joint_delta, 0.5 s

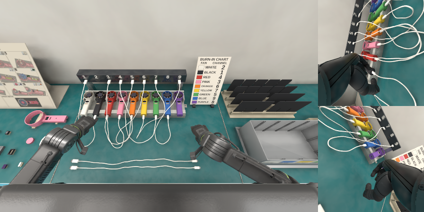R joints -3 49 -43 136 -2 -74 41, 342 -179 103, 6 -20 -98, 95 30 0, 12, tips 14 22 90, 14 57 92, 5 37 62, -8 33 56, -18 33 50. L joints -29 42 4 128 18 -52 -9, 387 337 117, 23 38 -90, -88 48 -2, 15, tips 14 -20 90, 14 -59 92, 6 -36 63, -9 -34 56, -18 -33 50. Torso joints 817. Base. Head 0 56. Camera 123 1 695, 56 0 -83, 0 -100 0

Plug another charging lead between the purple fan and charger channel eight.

R365494481519337490609501t500500500m499500500r500500500l500500500 L327356586526296571538501t500500500i500501500m500500500r500500499l501500500 B500500500
